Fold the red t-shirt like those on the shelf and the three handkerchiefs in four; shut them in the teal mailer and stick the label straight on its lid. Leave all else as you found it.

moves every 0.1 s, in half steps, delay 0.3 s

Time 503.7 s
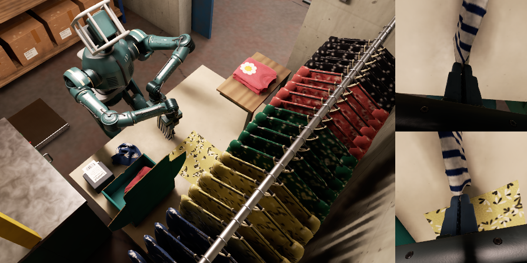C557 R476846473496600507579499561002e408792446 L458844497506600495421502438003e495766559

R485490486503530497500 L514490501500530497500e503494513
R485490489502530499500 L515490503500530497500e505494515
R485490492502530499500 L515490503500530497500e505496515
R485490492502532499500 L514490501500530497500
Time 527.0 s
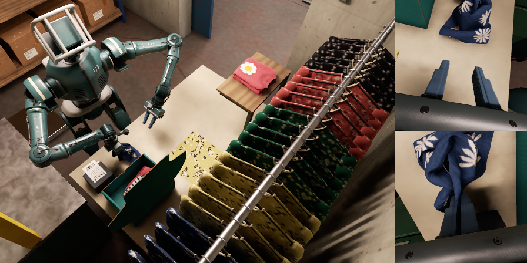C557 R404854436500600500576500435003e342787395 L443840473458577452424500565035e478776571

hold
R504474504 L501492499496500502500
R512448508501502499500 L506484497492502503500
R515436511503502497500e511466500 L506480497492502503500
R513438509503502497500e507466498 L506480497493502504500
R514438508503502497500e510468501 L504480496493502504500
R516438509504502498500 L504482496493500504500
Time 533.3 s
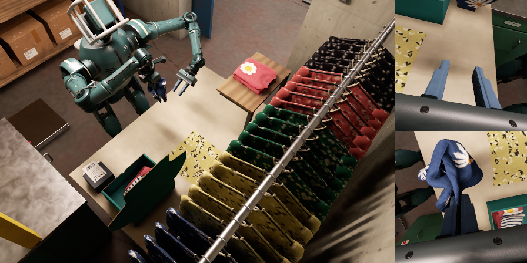C557 R458775484508599511576501435003e395749441 L482821516445553435424501565035e498782625

R500540500e500538500 L500540500e500538500
R500534500e501536502 L500534500e500536500
R502520499e501528504 L500520500e498530501
hold
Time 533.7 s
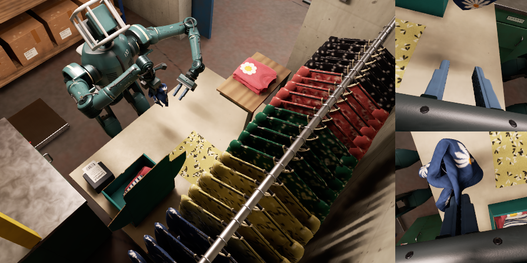C557 R458785484507599511576501435003e395759441 L482831516445552435424501565035e498791624

hold
R498500501 L500500500
hold
hold
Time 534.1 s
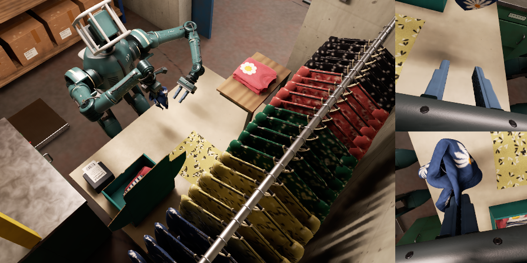C557 R458789484508599511576501435003e395762442 L482835516445552435424501565035e498795625

hold
hold
hold
hold
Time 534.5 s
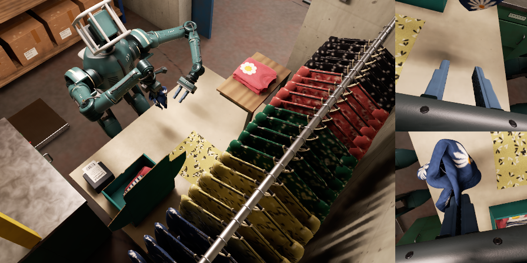C557 R458789484508599511576501435003e395762442 L482835516445552435424501565035e498795625

hold
hold
hold
hold
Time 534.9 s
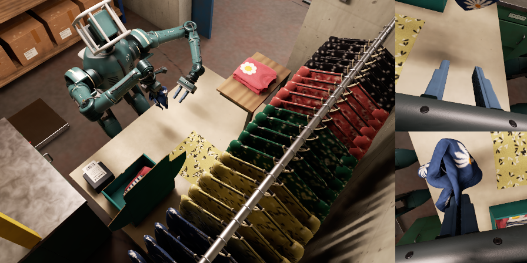C557 R458789484508599511576501435003e395762442 L482835516445552435424501565035e498795625

hold
hold
hold
hold
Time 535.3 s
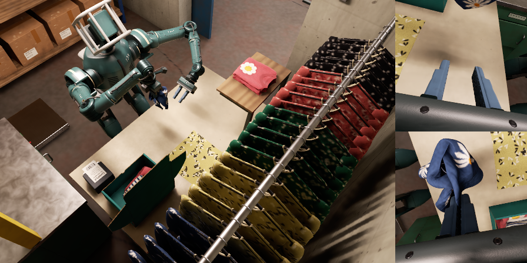C557 R458789484508599511576501435003e395762441 L482835516445552435424501565035e498795625

hold
hold
hold
hold
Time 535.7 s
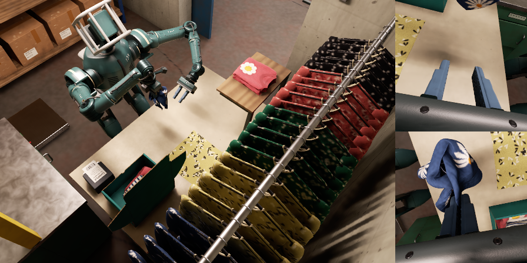C557 R458789484508599511576501435003e395762441 L482835516445552435424501565035e498795625

hold
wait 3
R502504499499486498500e496492501 L502490499498500501500
R503508497496474498500e494488502 L505482496497500503500
R502508496496470498500e498496501 L505478496495500504500
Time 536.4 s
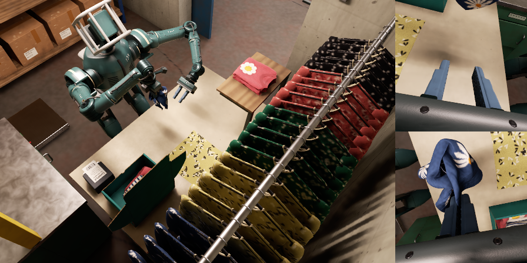C557 R458789484508599511576501435003e395762441 L482835516445552435424501565035e498795625

R502508496497468497500e502506499 L503478495495500504500
R503510495497468497500e503508497 L503478495497500503500
R503510495496470498500 L503480495497500503500
R503510497496470498500 L505480496495500504500
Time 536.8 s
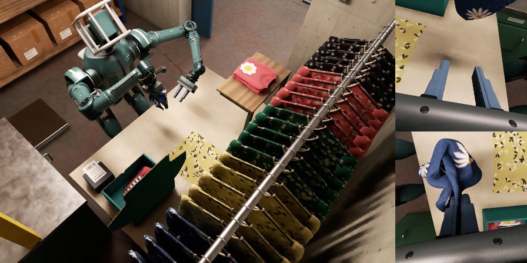C557 R458790483507599510587499450003e394761442 L483831515444550434424500565035e498795625

R503508497496470498500 L505480496497500505500
R503508497496470498500 L503478495498500504500
R503508495497470497500 L503478495497500503500
R503508495497468497500 L503480495495500504500
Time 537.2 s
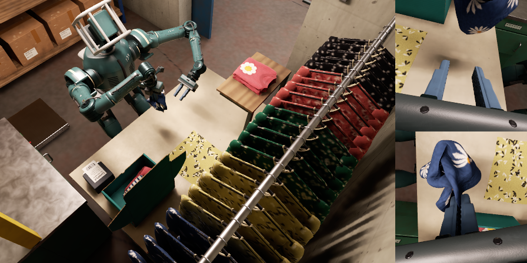C557 R459793483507599509596496472003e395763441 L484826514442546433424500565035e498794624

R503508497496468498500e498496501 L503480495495500504500
R503508500496470498500e493484504 L502480493497500503500
R503506497497470497500e496492501 L502480493497500503500
R502508496499470498500 L502482493495500504500
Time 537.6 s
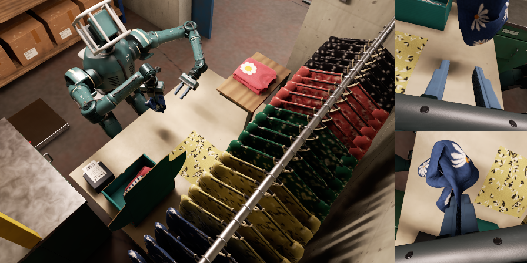C557 R460794482507599508600494496003e396765441 L484822513441543432424500565035e498794624

R503508497499470498500 L502482493495500504500
R503508497496470498500 L502482493497500503500
R503508497496468498500 L502480493497500503500
R503508497499468498500 L502480493497500503500
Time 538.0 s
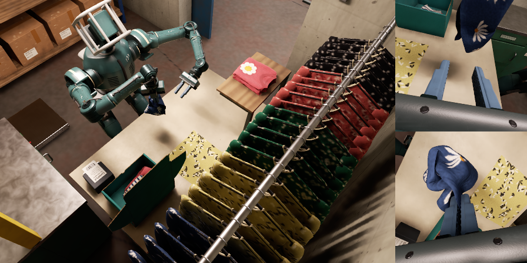C557 R460796481506600508598493519003e396765441 L485817511440540430424500565035e499794623

R503508497499470498500 L502480493495500504500
R503508497496470498500e503502500 L502480493
R504506499496472498500e501500502 L502482493497500503500
R503504500499482498500
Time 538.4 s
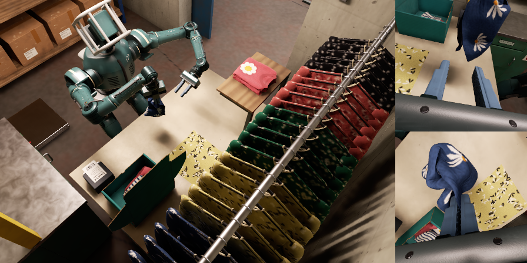C557 R461798481506600507590492542003e397767440 L485813510439537429424500565035e499794621

hold
L500500500
hold
hold
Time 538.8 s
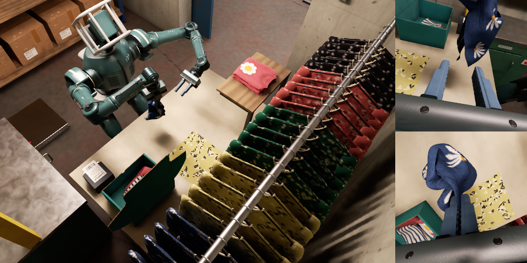C557 R461799480506600507582492557003e397768441 L486810509439534429424500565035e500794621

hold
hold
hold
hold
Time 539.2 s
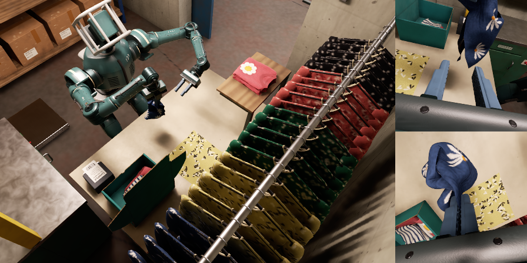C557 R461799480506600507582491556003e397767441 L486810509439534429424500565035e500794621

R499500498
hold
hold
hold
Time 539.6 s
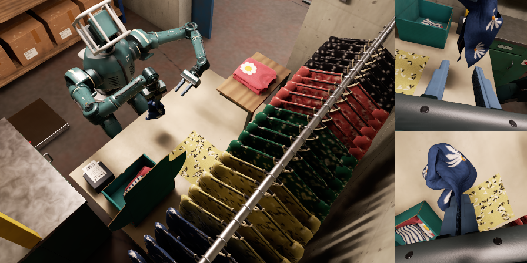C557 R461799480506600507582491556003e397768441 L486810509439534429424500565035e500794621

hold
hold
hold
hold
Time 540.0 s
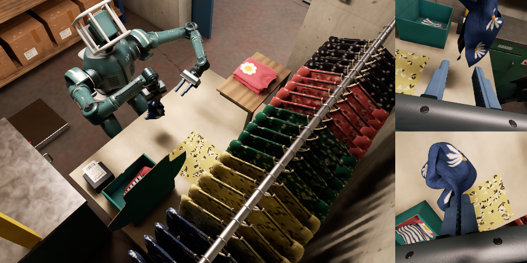C557 R461799480506600507582491556003e397768440 L486810509439534429424500565035e500794621

hold
hold
hold
hold
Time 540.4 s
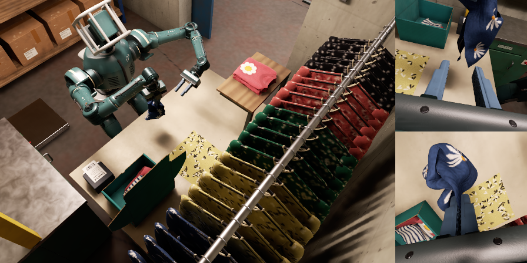C557 R461799480506600507582491556003e397768440 L486810509439534429424500565035e500794621

hold
hold
R497500500497486497500 L496492498498500501495
R494500500498472494500 L493484498497500503500
R493498498498466494500 L492482496
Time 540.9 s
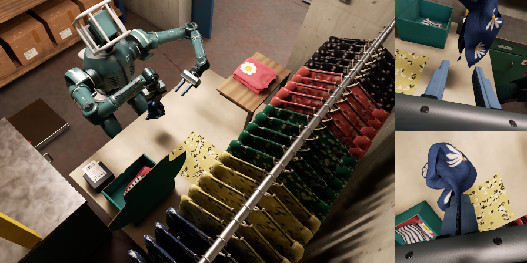C557 R461799480506600507582491556003e397768440 L486810509439534429424500565035e500794621

R493498498496466493500 L492484496497498503500
R494500500498468491500 L490484498
R494500500499468493500 L490484498497500503500
R496500498498468494500 L492482496
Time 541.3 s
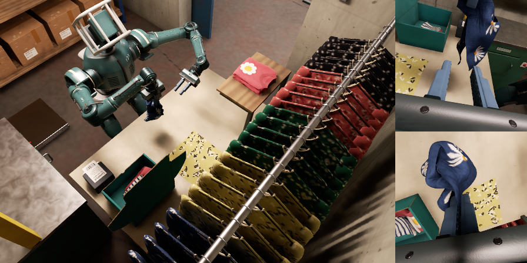C557 R460799480509599506566489574003e395769439 L484807508439532428424500565030e500793621

R496500498496468493500e492502494 L492484496497500503500e502508496
R494498500496466493500 L492482496e500514497
R493498501496466493500 L492484496497500503496
R496500501496468493500 L490486495497502503500
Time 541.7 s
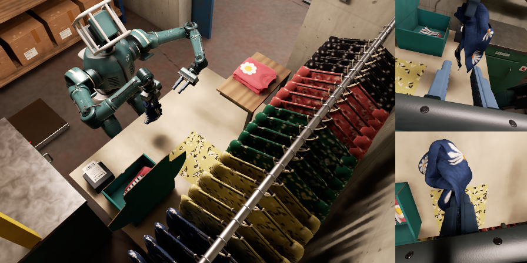C557 R459799480513599507545487588003e393771437 L482803507438529427424500565030e500794621

R497500500496468493500 L492486494497504503500
R496500501495468494500 L494486492498506501500e505510488
R497500503495468494500 L494488492498506501500e507512481
R497500503494468492500 L494490492498506501500e505512485
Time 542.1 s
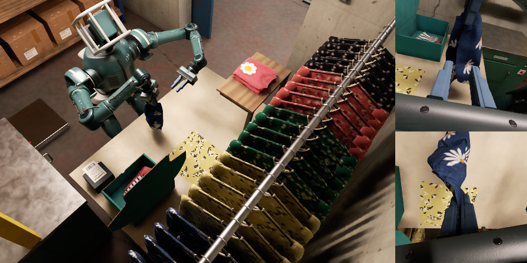C557 R458799480517598508521488597003e392773435 L480800506437527427425500566026e500795620

R497500503494468492500 L494490492497506503500
R497500503494468492500 L494490492497508503500
R498502501494468492500 L494490492498508501500
R497500500494468492500 L494490492498506501500e506512482
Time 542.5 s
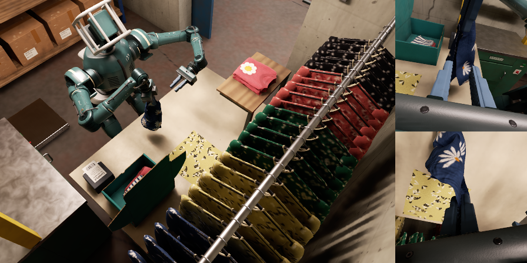C557 R457799481521598509496492600003e391774434 L479797505433525430428500569026e502797616

R497500503492468494500e493502498 L492490491497506503500e505516478
R497500503492468494500 L494490492497508503500e506514476
R497498503495468494500 L494488492498508501500e504512480
R497500503495468494500 L494490492498506501500e504510480
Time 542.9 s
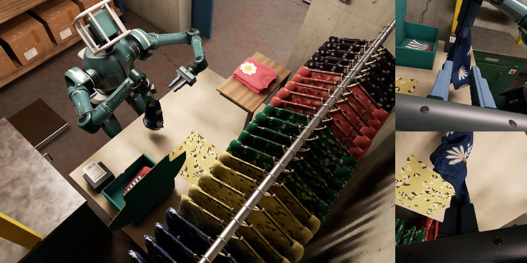C557 R456799481524597509471498596003e390776434 L477795503429523433432500573026e503799612

R498500501494470492500 L494490492498506501500e504508480
R498500501496482495500 L496494495
hold
hold
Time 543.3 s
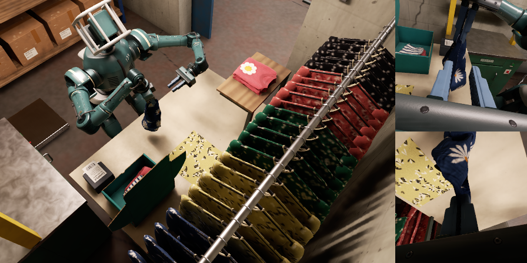C557 R456799481527596511449505586003e388777433 L476792501425521437436500577026e504802607

hold
R500500500500500500500
hold
hold
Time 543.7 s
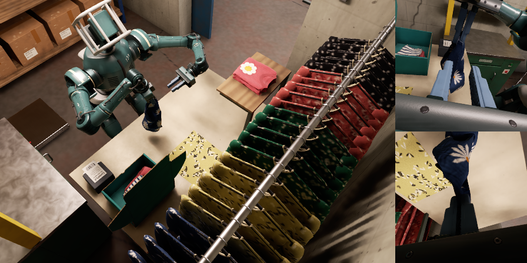C557 R456799482527596511447505585003e388777433 L476792501425521437436500577026e504802607

hold
hold
hold
hold
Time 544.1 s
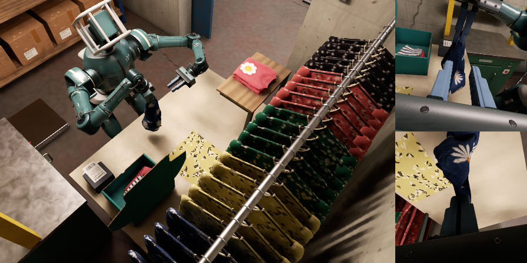C557 R456799482527596511447505585003e388777433 L476792501425521437436500577026e504802607

hold
hold
hold
hold
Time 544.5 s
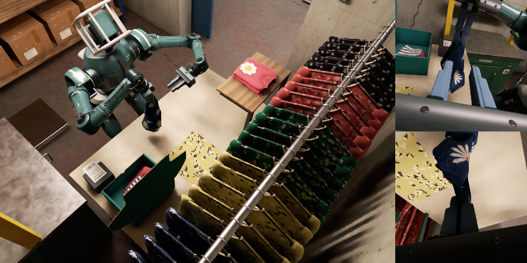C557 R456799482527596511447505585003e388777433 L476792501425521437436500577026e504802607

hold
hold
hold
hold
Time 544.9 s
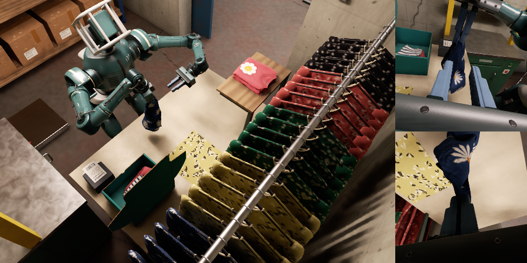C557 R456799482527596511447505585003e388777433 L476792501425521437436500577026e504802607

hold
hold
L487508490495488504497e495514512
L472514482492476506500e489526525
L467516483494472508500
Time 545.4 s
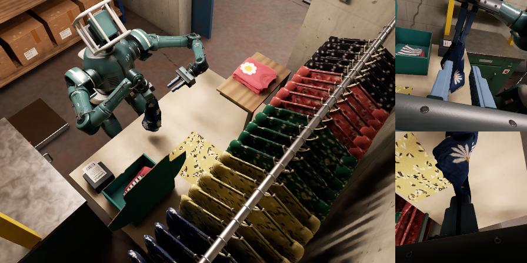C557 R456799482527596511447505585003e388777433 L476792501425521437436500577026e504802607

R500500500 L469514482494474508500
L469514479491474508500
L469514476491474508500
L470512471492478506500
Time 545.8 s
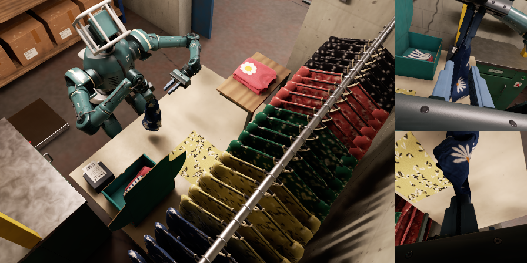C557 R456799482527596511447505585003e388777433 L469795497437514423423500563023e502806612

L470510465493482504500
L472506461494488502500
L476502463
L486500478
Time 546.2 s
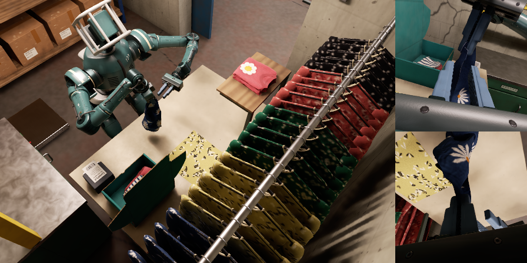C557 R456799482527596511447505585003e388777433 L462798491451506413413500550023e502807612

L496500493
hold
hold
hold
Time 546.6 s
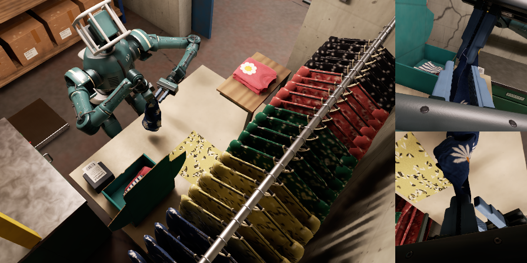C557 R456799482527596511447505585003e388777433 L459799485452505412412500548023e504805606

hold
hold
L502500499500500500477
L502502499
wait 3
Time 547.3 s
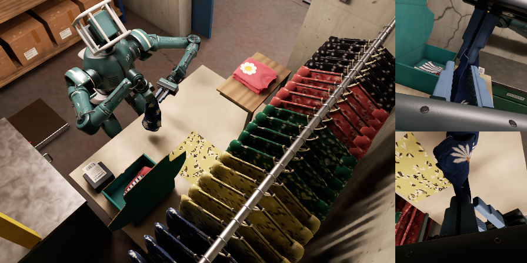C557 R456799482527596511447505585003e388777433 L459799485452505412412500548013e504805606

hold
hold
hold
hold
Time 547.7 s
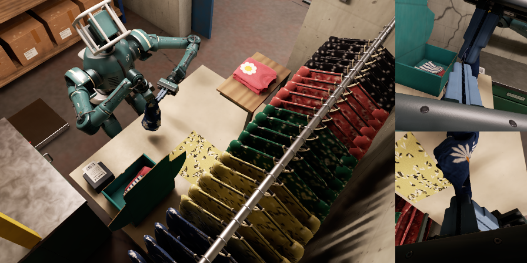C557 R456799482527596511447505585003e388777433 L459799485453505412412500548002e504805606

hold
R499498498500500500523 L498500501502500499500
R488482486 L497500500
R476466475500500500523 L497498500
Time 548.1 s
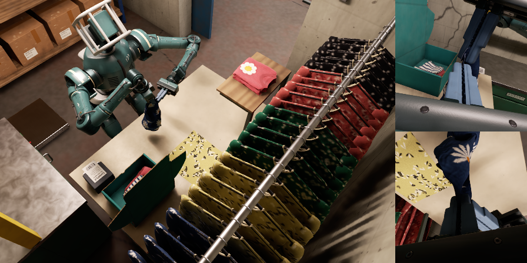C557 R456799482527596511447505585003e388777433 L459799485453505412412500548002e504805606

R468462469503506500500 L500498500
R469466466506512500500 L503498503
R469472466508520501500 L505498506
R467480468511526501500 L506496508
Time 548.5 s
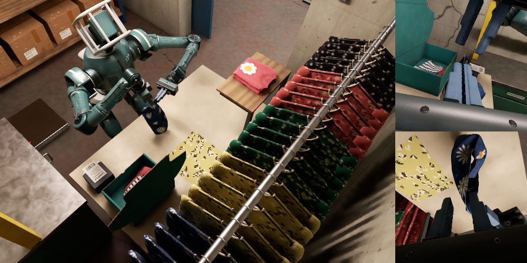C557 R451793477527596511448504586030e384775431 L459799485452506412412500548002e504804606

R467482468513528500500 L506494508
R470484468513526500500 L505494506
R482490481508516501500 L503498503
L501500502
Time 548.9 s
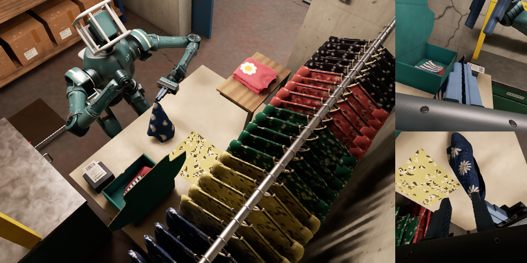C557 R444788470529595514465497593030e375776428 L460798487453506412412500547002e504804608

R500500500
hold
hold
hold
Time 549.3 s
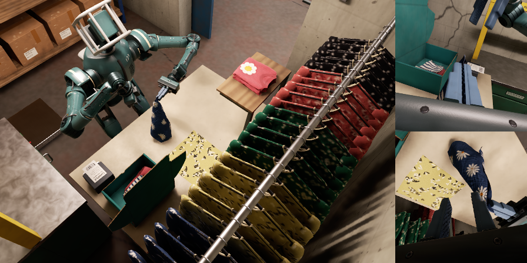C557 R442786467530594515471494596030e372776427 L461797487453506412412500548002e503805608

hold
L499500498
hold
hold
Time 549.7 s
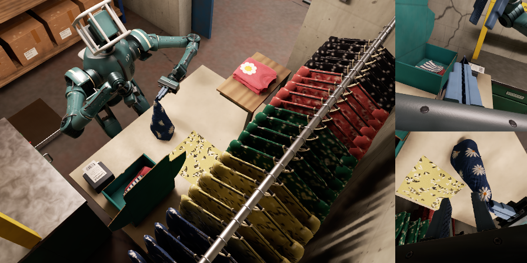C557 R442786467530594515471494596030e372776427 L461797487453506412412500548002e503805608

hold
R500500500500504500500 L500498500502502499500
R496504495507514502500 L504492502513502500500e504466499
R492508491514524504500 L508486504523502502500e506442498
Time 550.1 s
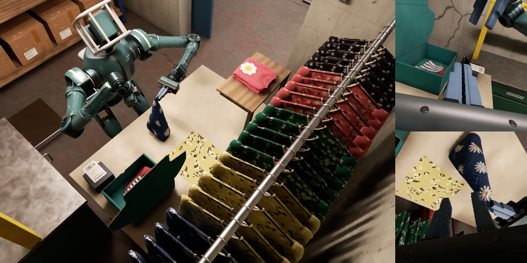C557 R442786467530594515471494596030e372776427 L460797487453506412412500548002e503805608

R491510489517528504500 L510482505528502502500
R491510489515530503500 L510482505530504501500
R491508489515530503500 L510482505528504502500
R491508489517528504500 L508482506528504502500
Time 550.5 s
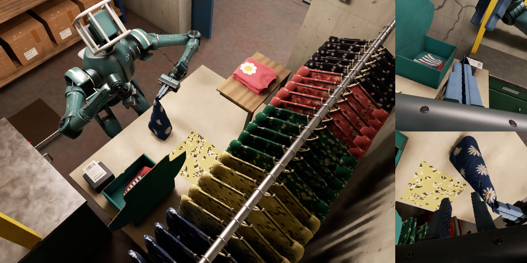C557 R441788466530593518487485598030e369777426 L462795488451518415413492549002e504795608

R492508491517528504500 L508482506528504502500
R491508489517528504500 L508482506528502502500
R491508489517528504500 L508482506528502502500
R492510491517528504500 L508482506528502502500
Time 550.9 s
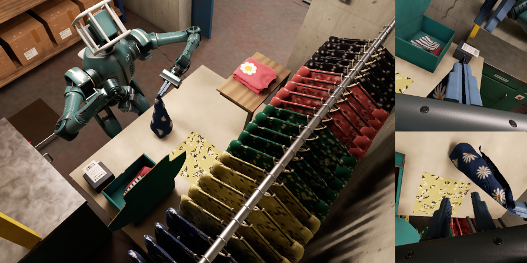C557 R439790463532592523509473596030e364780425 L464791489448535422415480549002e505787605

R494512492514526504500e475504498 L507486502527492504500
R495512494514522504500 L504490499524482506500
R496510495515520505500 L503490500524478506500e492458499
R496512495515520505500 L503492500522476505500e489454499
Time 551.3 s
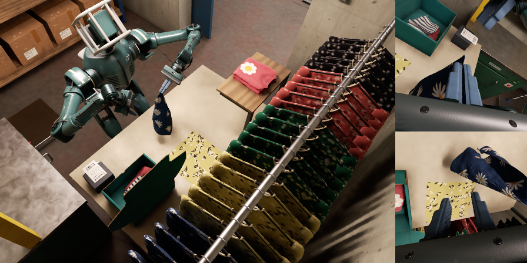C557 R437792461535590526530463588030e359782424 L465787490448549430415469542002e505779601

R496512495515520505500 L504492499522476505500
R495512497514520504500 L503490500524476506500
R496514495514522504500 L504490502525476505500
R496512495515522505500 L504490502524476506500
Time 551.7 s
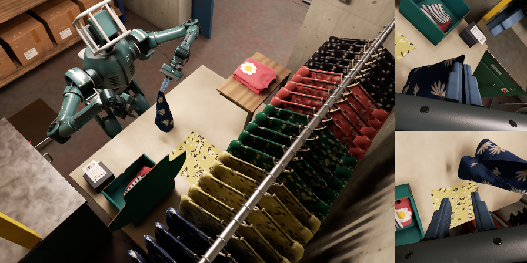C557 R436794460536588531544455577030e355784424 L466785490457559431411460520002e503770600

R496512495515520505500 L504492502524476506500
R498512494515520505500 L504492502524476506500
R496512495515520505500 L503490500524478506500
R496512495514520504500 L503490503524478506500
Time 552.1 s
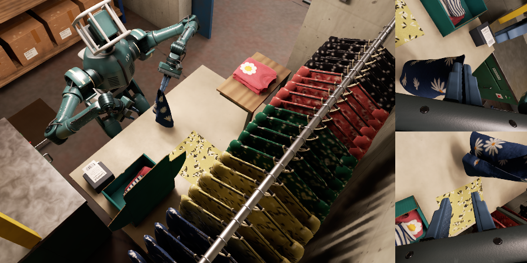C557 R435797459538586535558449563030e351786424 L467783491467570437411454496002e500763597

R496512495514520504500 L503492503524476503500e482462481
R496512495515520505500 L503490503522476505500e480462483
R496512495515520505500 L501492502521474506500e481468484
R500514497514518507500 L503494500515472505500e482472489
